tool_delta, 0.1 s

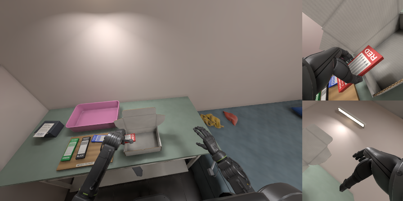R 262 550 284, -37 53 76, -23 -85 47, 81, tips 13 -10 103, 18 89 104, 3 90 105, -11 90 102, -24 88 86. L -181 639 315, -1 100 0, 16 0 -99, 49, tips 14 -7 105, 18 -69 105, 3 -69 105, -11 -68 102, -23 -65 91. Base. Head -9 43. Camera 757, 0 68 73, 100 0 0

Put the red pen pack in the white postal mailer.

R500500500t500500500i500500500m500500500r500500500l500500500 L569496503500501500485t500487499i500508499m500504499r500502500l500500500 B500500500
